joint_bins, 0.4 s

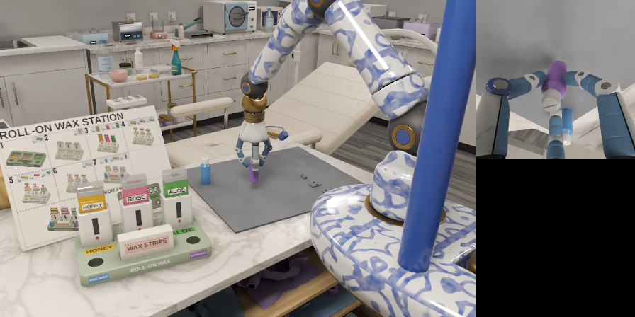R joints -2 40 2 102 -12 34 -74, 553 5 97, 8 -9 -99, 5 99 -9, 27, tips 0 -22 146, 18 10 146, -19 11 146. Torso joints 585. Base. Camera -363 748 622, 74 -55 -39, -59 -80 1

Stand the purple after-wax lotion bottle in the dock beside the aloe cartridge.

96 103 121 174 125 109 166 22 128 128 128 128 128 128 128 128 128 128 128 128 128
